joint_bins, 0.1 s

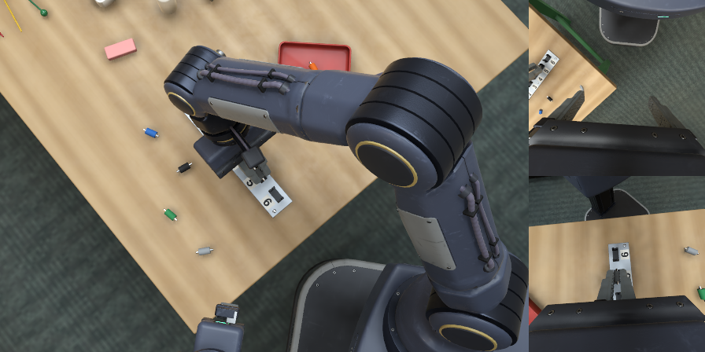R joints 13 30 -15 93 -2 77 18, 371 -336 833, -38 32 -87, 65 76 0, 10. L joints -49 33 -2 84 -13 78 52, 370 -75 998, 0 0 -100, 0 100 0, 110. Torso joints 421. Camera 335 -205 1713, 3 -14 -99, -99 -16 0

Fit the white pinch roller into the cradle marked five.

128 129 128 128 128 127 128 19 128 128 128 128 128 128 128 255 128
